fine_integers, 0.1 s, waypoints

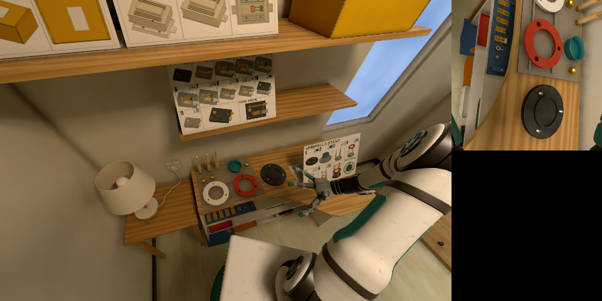R 445 -63 257, 2 78 -63, 99 -9 -8, 158, tips 0 -117 127, 112 -36 129, 69 96 128, -70 96 128, -112 -36 129. Camera 19 200 983, 64 13 -75, 20 -98 0
44498,-6347,25692,-17893,-15673,-7728,15810,0,-11697,12704,11153,-3641,12922,6949,9617,12848,-6952,9618,12845,-11153,-3640,12922

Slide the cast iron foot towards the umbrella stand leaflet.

44008,-6450,23692,-18845,-17308,-5009,15810,0,-11687,12639,11253,-3680,12823,6928,9625,12826,-6929,9625,12826,-11253,-3680,12823
